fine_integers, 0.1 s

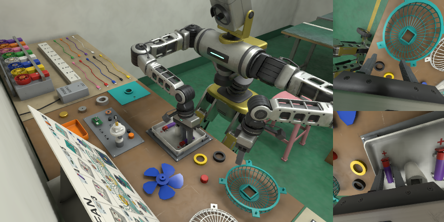R 341 98 28, 0 18 -98, 1 -98 -18, 25. L 286 324 100, 0 0 -100, 96 27 0, 64. Base. Camera 845 585 718, -49 -61 -62, -79 61 2
34077,9780,2787,-29625,-103,-45,2546,28608,32419,9980,18997,25018,-47,6371,0,0,0

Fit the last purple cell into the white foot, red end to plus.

34090,9709,4494,-29636,-101,-54,2560,28610,32415,9967,18998,25019,-46,6371,7,1,0
